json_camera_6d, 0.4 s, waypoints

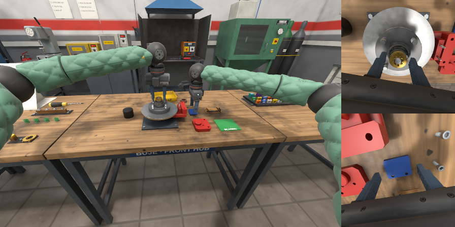R 140 -38 756, 0 85 53, -10 -52 85, 78. L -62 -85 651, 0 85 53, 99 7 -11, 49. Base. Head -6 31. Camera 410, 0 -85 -53
{"right": {"position": [0.140, -0.038, 0.756], "rotation": [-0.995, 0.050, -0.083, -0.097, -0.524, 0.846], "gripper": 0.078}, "left": {"position": [-0.062, -0.085, 0.651], "rotation": [0.129, -0.521, 0.844, 0.992, 0.070, -0.109], "gripper": 0.049}, "base": [0.000, 0.000, 0.000], "head": [-0.101, 0.545]}

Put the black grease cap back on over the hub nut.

{"right": {"position": [0.140, -0.038, 0.756], "rotation": [-0.995, 0.050, -0.083, -0.097, -0.524, 0.846], "gripper": 0.078}, "left": {"position": [-0.064, -0.099, 0.643], "rotation": [0.129, -0.521, 0.843, 0.992, 0.070, -0.109], "gripper": 0.049}, "base": [0.000, 0.000, 0.000], "head": [-0.101, 0.545]}
